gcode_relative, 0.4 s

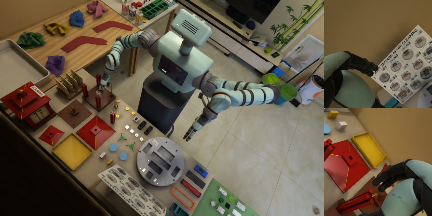R 324 -302 235, 1 -2 -100, 99 16 0, 48, tips 13 9 105, 20 69 105, 5 70 106. L 365 293 555, 1 0 -100, -100 -1 -1, 81, tips 13 10 103, 18 -89 104, 3 -90 105. Base. Camera 827 252 1320, -51 -15 -85, -59 78 22

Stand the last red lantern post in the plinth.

T1 G91 G1 X47.2 Y94.5 Z-11.4 A0.6 B0.3 C2.6 S48.6
T2 G91 G1 X0.8 Y0.4 Z-0.3
